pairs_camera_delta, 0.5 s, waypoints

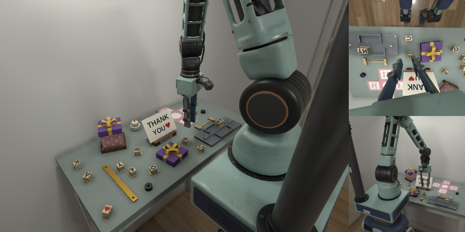R 61 14 797, 3 86 51, -52 45 -73, 31. Base. Camera 1358, -3 -86 -51

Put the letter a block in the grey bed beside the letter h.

position x=-110 y=+48 z=-73 rotation rx=+2.1 ry=+52.5 rz=+30.8 | base forward=+0 left=+0 turn_left=+0.0
